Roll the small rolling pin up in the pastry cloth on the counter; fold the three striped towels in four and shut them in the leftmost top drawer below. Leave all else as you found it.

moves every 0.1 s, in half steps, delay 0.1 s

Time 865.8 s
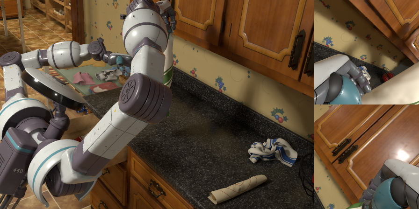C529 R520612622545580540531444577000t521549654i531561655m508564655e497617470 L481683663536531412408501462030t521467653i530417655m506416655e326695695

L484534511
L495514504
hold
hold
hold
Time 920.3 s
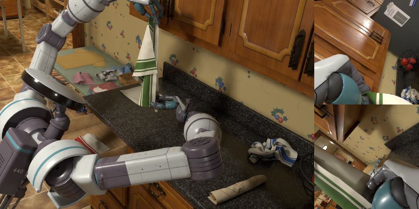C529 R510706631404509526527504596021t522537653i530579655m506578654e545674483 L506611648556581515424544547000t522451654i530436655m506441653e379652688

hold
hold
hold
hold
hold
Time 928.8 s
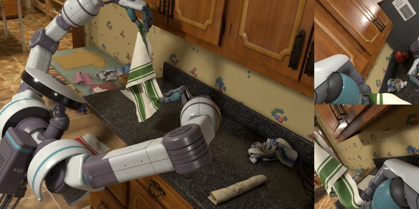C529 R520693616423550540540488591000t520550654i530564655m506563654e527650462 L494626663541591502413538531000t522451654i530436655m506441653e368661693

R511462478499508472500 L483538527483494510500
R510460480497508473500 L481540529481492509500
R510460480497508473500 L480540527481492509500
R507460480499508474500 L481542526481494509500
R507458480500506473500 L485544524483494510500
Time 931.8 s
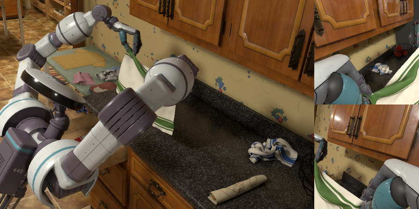C529 R528662603483585550540459582000t520550654i530564655m506563653e486619449 L481662679523590463403524498000t522451654i530436655m506441653e349684700

hold
hold
hold
hold
hold
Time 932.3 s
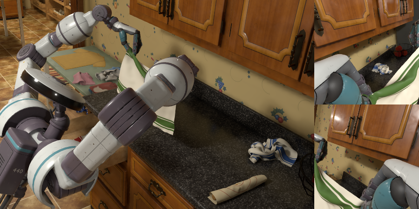C529 R528662603483585550540459582000t520550654i530564655m506563653e486619449 L481662679523590463403524498000t522451654i530436655m506441653e349684700

hold
hold
hold
hold
hold
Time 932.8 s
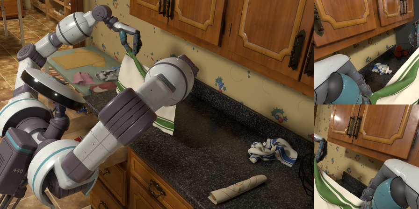C529 R528662603483585550540459582000t520550654i530564655m506563653e486619449 L481662679523590463403524498000t522451654i530436655m506441653e349684700

hold
hold
hold
hold
hold
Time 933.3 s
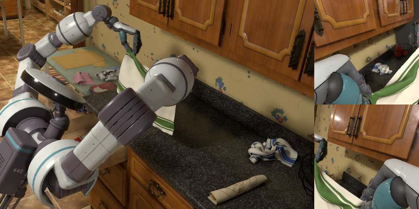C529 R528662603483585550540459582000t520550654i530564655m506563653e486619449 L481662679523590463403524498000t522451654i530436655m506441653e349684700

hold
hold
R496490505500498497500 L500510497494498501500
R494480508500496493500 L498522496489496502500
R490472513501496488500 L498532493486496502500
R488470513501494488500 L496534492483496503500
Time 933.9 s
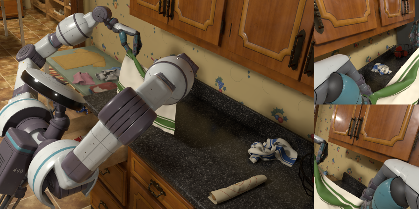C529 R528660604484585550538459583000t520550653i530564655m506563653e486619449 L481664679523589461403524496000t522451654i530436655m506441653e348685700

R488468513501494488500 L497534490482496501500
R489468512501494488500 L498536489482496501500
R488466513502492487500 L501538486480496503500
R486464515502492487500 L502540484480496503500
R486466515502492487500 L500542483479494502500
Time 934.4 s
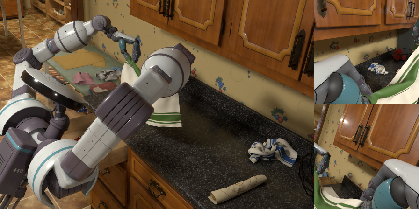C529 R525652607491586550528454584000t520550653i530564655m506563653e485617451 L480673675523582448403521489000t522451654i530436655m506441653e343690700

R486464515504492485500 L501542481478494503500e480528500
R486464515502492484500 L501542481476494502500e484532501
R485464516502490484500 L505542476476494502500e481524499
R485464516502490484500 L505544476476494502500e484522498
R485466516502490484500 L505540476476494502500
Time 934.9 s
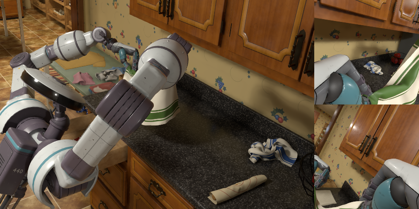C529 R522642611499586551515450585000t520550653i530564655m506563653e484616454 L481683670524571434403515480000t522451654i530436655m506441653e338697700

R486468515504492485500 L506542475476494502500
R486470515505492486500 L506540475477492501500
R486472515507492488500 L507540470480492500500
R486470515507492488500 L508538469482492497500
R488472513507492488500 L512536467482492497500
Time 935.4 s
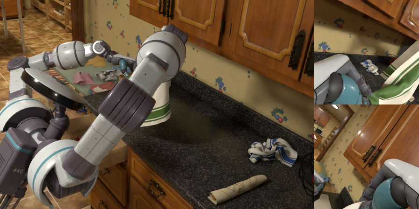C529 R519634616506584554502446584000t520551653i530564655m506563653e486615456 L483693662528557423404509472000t521451654i530437655m506441653e334702699

R486474512507492488500 L512536467483492500500
R486476512506492489500e520510503 L513534465483492500500
R486476512506492489500e522510504 L513532465484492498500
R489480512506492489500e518508503 L515532464484492498500
R490482510507494490500 L515530464484492498500
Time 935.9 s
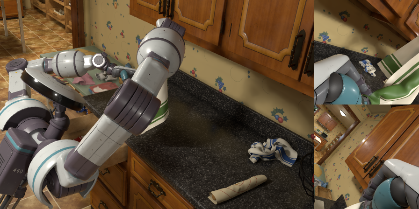C529 R516627619511580559490442581000t520551653i530564655m506563653e489617457 L486701653534545417407506465000t521451654i530437655m506441653e331705699

R490482510506494492500 L515526464487492498500
R488482509506494492500 L515524466487494498500
R490484507504494491500 L514522468488494499500
R491488508504494491500 L514522471488494499500
R492490507503494492500 L513518472488494499500
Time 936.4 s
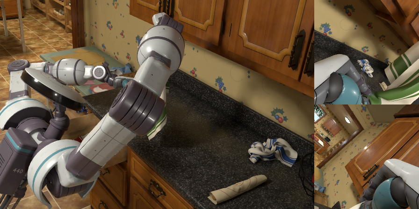C529 R513623622514576563481439577000t520551653i530564655m506563653e492618459 L490708644540534415409502459000t521451654i530437655m506441653e333706699

R492492507504494495500 L512516474490496500500
R496494502 L507510483
L502504494498498499500
hold
R497498500 L499502502500500500500
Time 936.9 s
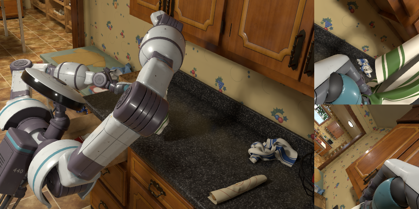C529 R512621623515574565476439575000t520551653i530564655m506563653e494619459 L493710639543528414410500456000t521451654i530437655m506441653e335705700

hold
hold
hold
hold
L498500499
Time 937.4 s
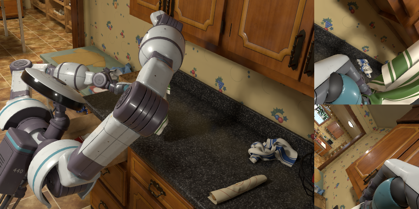C529 R512621623514574565476439575000t520551653i530564655m506563653e494619459 L493710640543527414410500456000t521451654i530437655m506441653e335705700

hold
hold
L501500498t503472488i499519492m500504497e503504502
L504498495t501491495i500502498m500492500e505502504
L505498494t500510499i500493498m500487500e506500502
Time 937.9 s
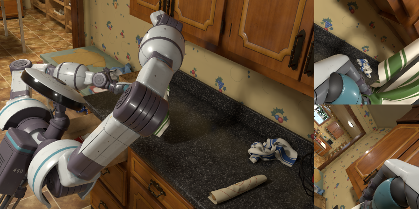C529 R512621623514574565476439575000t520551653i530564655m506563653e494619459 L493710639543527414410500456000t521451654i529436655m506441653e335706700

Lt501514500i501483501m500481502
Lt502517501i501479500m500482502
Lt501509501i501487500m500489501
Lt500502500i500497499m500496500
Li500502500
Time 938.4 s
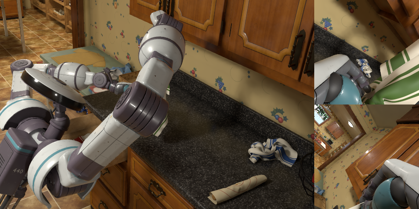C529 R512621623514574565476438575000t520551653i530564655m506563653e494619459 L494710638542528414410500456026t522465653i530418655m506420655e336706700

hold
L500504503
L496512509
L493522517
L488526523
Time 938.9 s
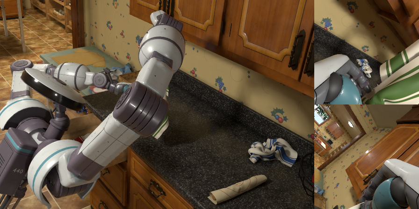C529 R512621623514574565476439575000t520551653i530564655m506563653e494619459 L493710639542528414410500456027t521465653i530418655m506418655e335706700

L485526526
L481520529
L480514530
L477506531
L475502531
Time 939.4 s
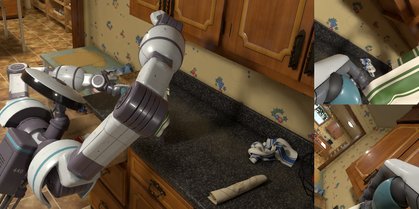C529 R512621623514574565476439575000t520551653i530564655m506563653e494619459 L489716646543528414410500456027t521465653i530418655m506418655e330711698

L472500531
L472496531
L470494530
L473494527
L475494524
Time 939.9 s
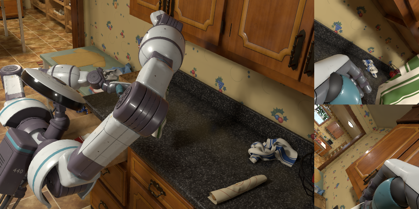C529 R512621623514574565476438575000t520551653i530564655m506563653e494619459 L483716653543528414410500456027t521465653i530418655m506418655e322712695

L479494519
L487496510
hold
hold
hold
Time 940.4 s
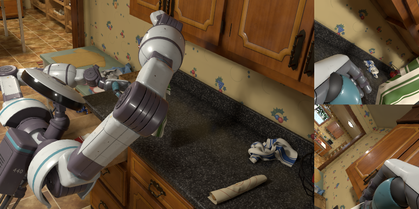C529 R511621623514574565476439575000t520551653i530564655m506563653e494619459 L478715658543528414410500456027t521465653i530418655m506418655e317712693

hold
hold
hold
hold
hold
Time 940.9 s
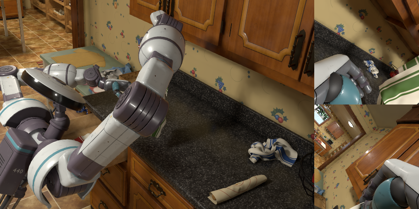C529 R512621623514574565476439575000t520551653i530564655m506563653e494619459 L478715658543528414410500456027t521465653i530418655m506418655e317712693

hold
hold
hold
hold
hold
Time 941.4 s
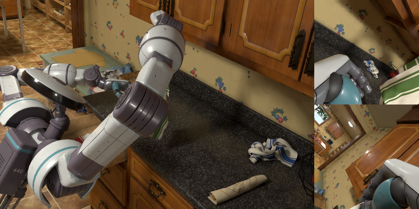C529 R512621623514574565476439575000t520551653i530564655m506563653e494619459 L478715658543528414410500456027t521465653i530418655m506418655e317712693

hold
hold
hold
hold
hold
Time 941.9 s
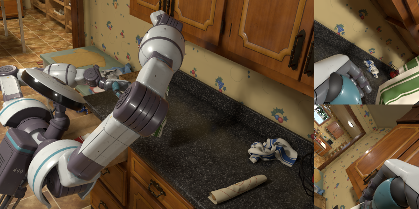C529 R512621623514574565476439575000t520551653i530564655m506563653e494619459 L478715658543528414410500456027t521465653i530418655m506418655e317712693

hold
hold
hold
hold
hold
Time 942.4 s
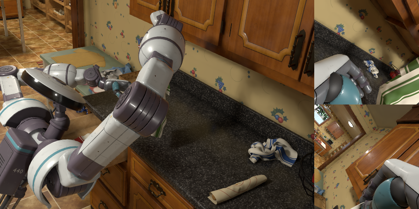C529 R512621623514574565476439575000t520551653i530564655m506563653e494619459 L478715658543528414410500456027t521465653i530418655m506418655e317712693

hold
hold
hold
hold
hold
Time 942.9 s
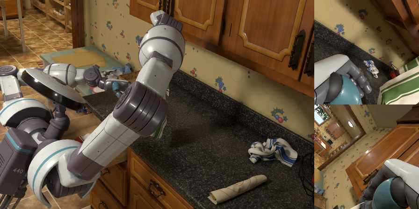C529 R512621623514574565476439575000t520551653i530564655m506563653e494619459 L478715658543528414410500456027t521465653i530418655m506418655e317712693

hold
hold
hold
hold
hold
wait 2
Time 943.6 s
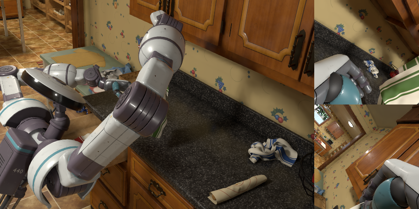C529 R512621623514574565476439575000t520551653i530564655m506563653e494619459 L478715658543528414410500456027t521465653i530418655m506418655e317712693

hold
hold
hold
hold
hold
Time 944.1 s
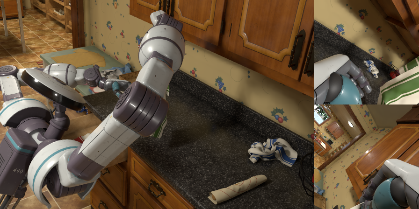C529 R512621623514574565476439575000t520551653i530564655m506563653e494619459 L478715658543528414410500456027t521465653i530418655m506418655e317712693

hold
hold
hold
hold
hold
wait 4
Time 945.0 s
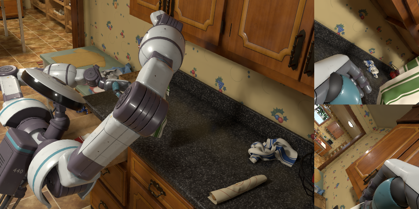C529 R512621623514574565476439575000t520551653i530564655m506563653e494619459 L478715658543528414410500456027t521465653i530418655m506418655e317712693

hold
hold
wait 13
R500500500501498498500 L503500500500502500500
R501498498501494498500 L507498500500506500500
R503500500500492497500 L512498501500508500500
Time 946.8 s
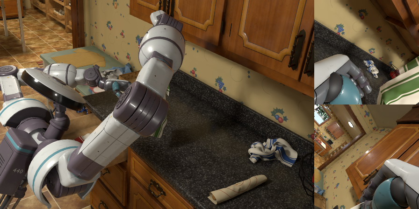C529 R511621623514574566475438575000t520551653i530564655m506563653e495619459 L478715658542528414410500456027t521465653i530418655m506418655e318712693

R503500500500490497500 L513498500499510502500
R500498500501490498500 L513500500499510502500
R500498497500490500500 L513498500498510499500
R500498497500488500500 L514498498498510499500
R500500500500488497500 L514498498500512500500
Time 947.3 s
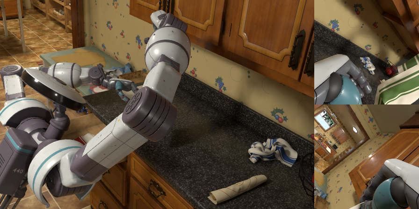C529 R511620623511574567469439573000t520551653i530564655m506563653e501623460 L480715658536527411407499463027t521465653i530418655m506418655e324712696

R503498500501488498500 L516498499500512500500
R501498498501486498500 L516498499500512500500
R501498498500486500500 L516496499498512499500
R500498500500486497500 L517496497498514499500
R500498500500486497500 L518498499500514500500
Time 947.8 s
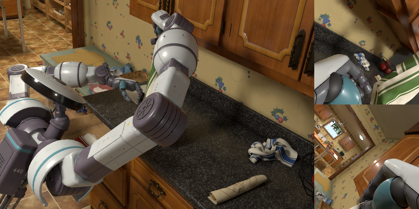C529 R511620623504573568459439568000t519551653i530564655m506563653e508628462 L484714657525527407403500474027t521465653i530418655m506418655e332712699

R498498499500484497500 L518498499499514502500
R501498498501484498500 L518498499499514502500
R501500498501486498500 L518498499498514499500
R501498498500486500500e527520517 L517496497498512499500
R501496498500486500500 L517496497500512500500
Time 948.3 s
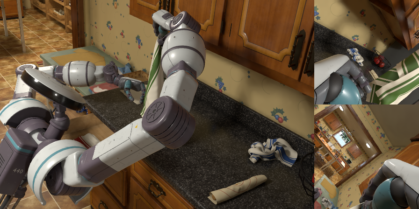C529 R511620623497573568449440562000t519551653i530563655m506563653e514632466 L488713656513526404401500486027t521465653i530418655m506418655e342713702

R501498498500486497500 L517496497500514500500
R500498500500486497500 L518498499498514499500
R500500500500486497500 L517498497498512499500
R500500500501486498500 L516498499500512500500
R500498500500486500500 L515498496499512502500
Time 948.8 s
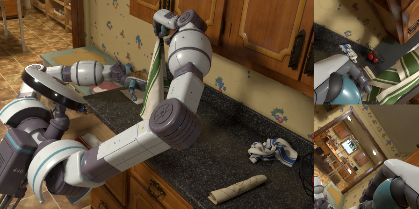C529 R511619622490573567441441555000t519551653i530563655m506563653e519636471 L492712656502525403400500498027t521465653i530418655m506418655e352713704

R500498500500486500500 L516498499499512502500
R500498500500488497500 L514500498500512500500
R497498500500490497500 L514500498500510500500
R498498499500490500500 L512498497500510500500
R500500500500490500500 L511498498498510499500
